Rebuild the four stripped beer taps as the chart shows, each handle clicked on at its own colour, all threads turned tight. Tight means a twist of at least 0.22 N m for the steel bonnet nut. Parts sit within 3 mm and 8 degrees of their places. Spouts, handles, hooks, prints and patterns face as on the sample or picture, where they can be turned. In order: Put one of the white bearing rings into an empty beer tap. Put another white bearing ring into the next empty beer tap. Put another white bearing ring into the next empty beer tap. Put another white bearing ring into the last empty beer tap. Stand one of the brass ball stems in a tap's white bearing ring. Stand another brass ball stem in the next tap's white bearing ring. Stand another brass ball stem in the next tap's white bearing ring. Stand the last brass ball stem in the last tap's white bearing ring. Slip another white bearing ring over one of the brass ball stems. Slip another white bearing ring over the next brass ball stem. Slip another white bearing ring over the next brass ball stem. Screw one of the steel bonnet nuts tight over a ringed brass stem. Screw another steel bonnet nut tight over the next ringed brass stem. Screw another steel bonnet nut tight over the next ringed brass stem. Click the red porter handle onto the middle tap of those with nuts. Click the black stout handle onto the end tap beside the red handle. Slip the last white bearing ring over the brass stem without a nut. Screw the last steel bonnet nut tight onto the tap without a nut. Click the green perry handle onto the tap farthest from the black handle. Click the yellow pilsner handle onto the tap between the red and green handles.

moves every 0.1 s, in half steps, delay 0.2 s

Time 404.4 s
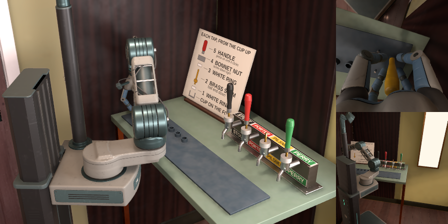C527 R461732717500600500500500600040t500471657i529500658m500529658r471500658e471642650

R499500498
Rt500512500i487500500m500487500r513500500
Rt500503498i496500498m500496498r504500498
Rt500509496i488500494m500487494r513500494
Rt500515492i478500487m500477487r522500487
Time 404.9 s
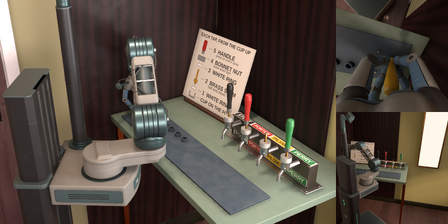C527 R460732717500600500500500600016t500482658i518500658m500517658r482500658e471642650

Rt500520489i472500482m500471481r529500482
Ri473500483m500472482
Rt500518490r527500483
hold
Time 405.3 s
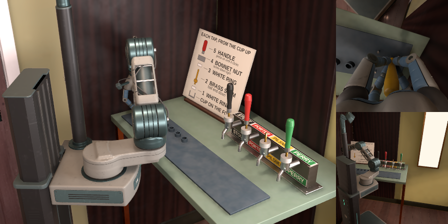C527 R460732717500600500500500600011t500485656i515500656m500515656r485500656e471642650

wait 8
R500492500
R500478500
R503456497
R508434494
R519420482
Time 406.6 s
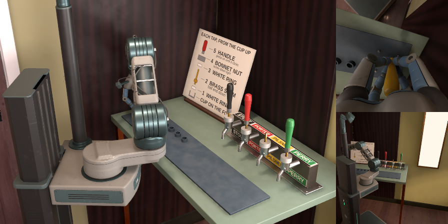C527 R460729717500600500499500600011t500485656i515500656m500515656r485500656e472640648

R535414467
R549418453
R559428442
R565440434
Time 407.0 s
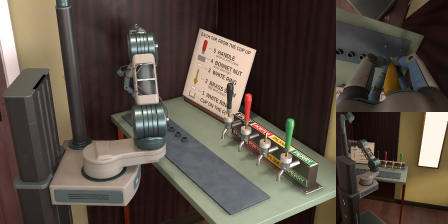C527 R465714713500600500500500600011t500485656i515500656m500515656r485500656e474635642

R570448431
R573456428
R572462427
R572466424
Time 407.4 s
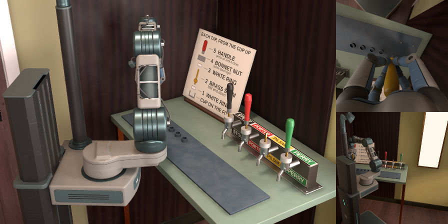C527 R479700699500600501500499600011t500485656i515500656m500515656r485500656e480628627

R574470422
R574474422
R574476422
R575478421
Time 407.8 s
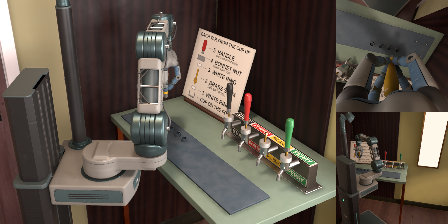C527 R497692681500600501499499600011t500485656i515500656m500515656r485500656e484624607

R575480421
R575482421
R575482421
R575484421
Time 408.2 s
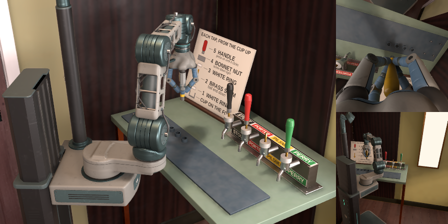C527 R513687664500600501499499600011t500485656i515500656m500515656r485500656e485622595

R576486423
R576488423
R576488423e517508476
R578488424
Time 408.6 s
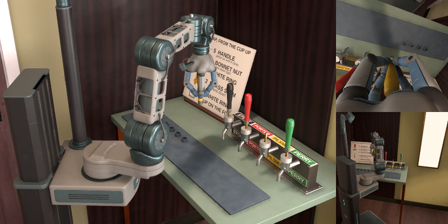C527 R530684646500600500499500600011t500485656i515500656m500515656r485500656e487622588

R581492425
R581494429
R584494429
R586494431500500500500e542506507
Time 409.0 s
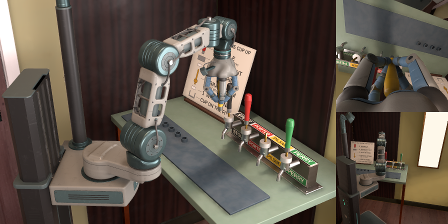C527 R545682632500600500499500600011t500485656i515500656m500515656r485500656e491624585

R589496436e543500524
R592502449e550506537
R593508459e559514545
R577522471e553516540
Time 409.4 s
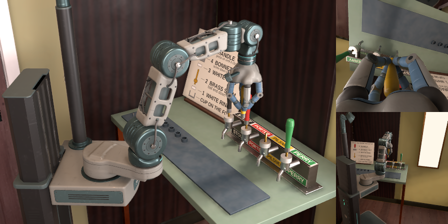C527 R566681615499600500499500600011t500485656i515500656m500515656r485500656e502625589

R551540487e535512521
R525544495e515508509
R507534499e501502507
R501520504e495498507
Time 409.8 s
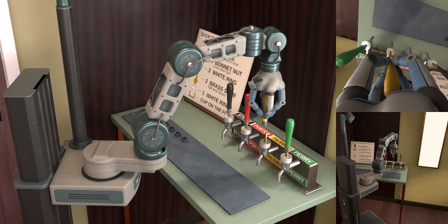C527 R580686610499600500499500600011t500485656i515500656m500515656r485500656e510628593

R500508503
hold
R498500501i474500484
hold
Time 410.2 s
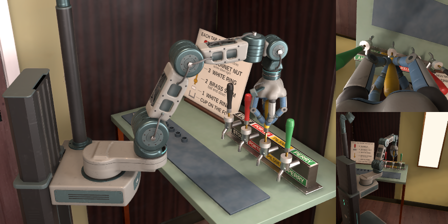C527 R581691610500600500499500600011t500485656i515500656m500515656r485500656e510628594

hold
R500502500
R501506502
R500508500
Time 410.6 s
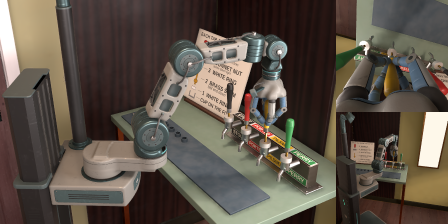C527 R581691610500600500499500600011t500485656i515500656m500515656r485500656e510628594

R500510500
R500510500
R500510500
R500510500
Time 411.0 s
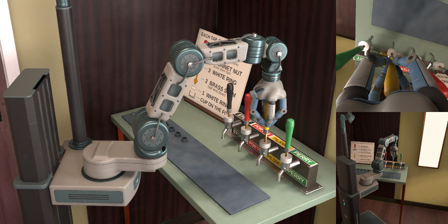C527 R581693610500600500499500600011t500485656i515500656m500515656r485500656e510628594

R500510500
R500510500
R500512500
R500512500
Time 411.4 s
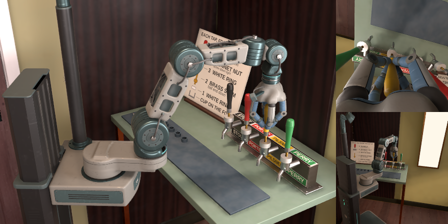C527 R581696610500600500499500600011t500485656i515500656m500515656r485500656e510628594

R500508500
R500500500
hold
hold
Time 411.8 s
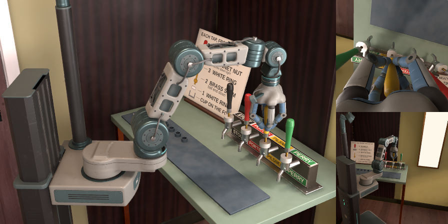C527 R581697610500600500499500600011t500485656i515500656m500514656r485500656e510628594

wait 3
R500502500t500525484i465500475m500464473r535500474
R500506500t500532476i456500461m500455458r545500460
R500510500t500533476i455500461m500454458r545500459
R500514500i455500460m500454457r545500459
R500518500
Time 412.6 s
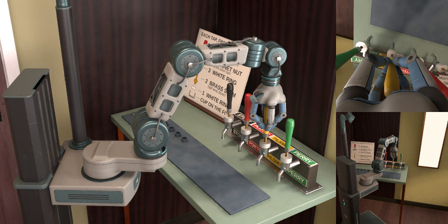C527 R581697610500600500499500600010t500485656i515500656m500514656r486500656e510628594

R500522500
R500526500
R500500500
hold
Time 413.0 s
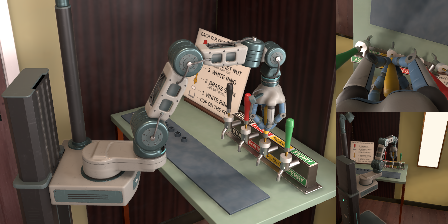C527 R581697610501600500499500600010t500485656i514500656m500514656r486500656e510628594

R500502500500500500500t500532476i455500459r545500458
hold
hold
hold
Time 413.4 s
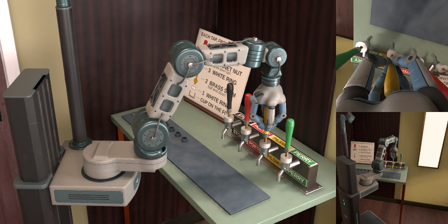C527 R581697610500600500499500600010t500485656i514500656m500514656r486500656e510628594

R500500500
R500498500
R500496500
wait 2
Rt500518490i474500483m500473483r527500483
Rt500501500i499500500m500501500r499500500
Rt500498500i502500500m500502500r498500500
Rt500496500i504500500m500504500r496500500
R500498500t500491500i509500500m500510500r491500500
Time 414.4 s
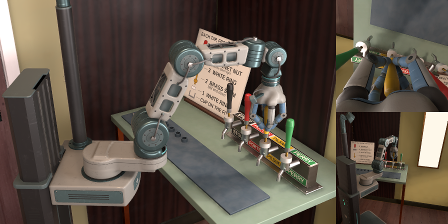C527 R581697610500600500499500600014t500483657i516500657m500516657r483500657e510628594

Rt500489500i511500500m500512500r489500500
Rt500492501i508500501m500509501r492500501
hold
hold
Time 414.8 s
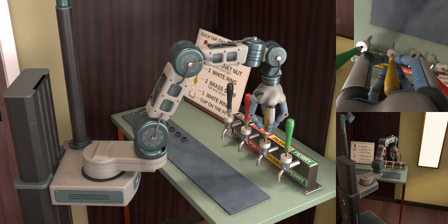C527 R581697610500600500499500600035t500473657i526500657m500527657r474500657e510628594

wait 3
R500492500
R500480500
R497462500
R500442500
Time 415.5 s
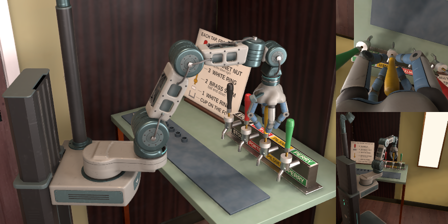C527 R581696610500600500499500600037t500472657i527500657m500528658r473500657e510628594

R500424500
R500410500
R493406498
R482412497500500497500
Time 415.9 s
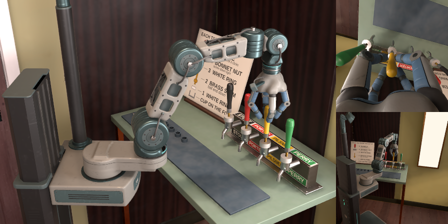C527 R581684610500600500499500600037t500472657i527500657m500528658r473500657e510628595

R461424496501498494500
R435438493
R417456490
R407472490500500503500
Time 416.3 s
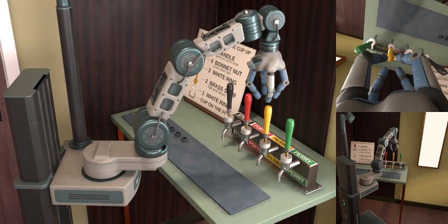C527 R575664609503600501499499600037t500472657i527500657m500528658r473500657e505626595

R404488490499502506500
R407502490499500506500
R420516490499500506500
R440526492
